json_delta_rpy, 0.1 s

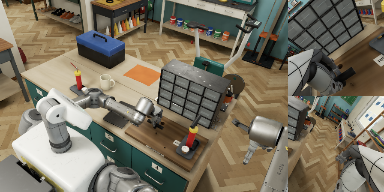R 462 -580 363, 0 0 -100, 93 -36 0, 104, tips 9 -10 133, 25 112 135, 7 113 135, -11 113 131. L 591 -96 108, 1 0 -100, -100 3 -1, 15, tips 16 -35 134, 25 -66 136, 7 -66 135, -11 -47 60. Base. Camera -200 -466 1026, 67 39 -64, 54 -84 6

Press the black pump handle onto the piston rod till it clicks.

{"left": {"position": {"x": 1.6, "y": 21.9, "z": 8.3}, "rotation": {"roll": 0.0, "pitch": 0.0, "yaw": -0.3}, "grip": 0.00}}
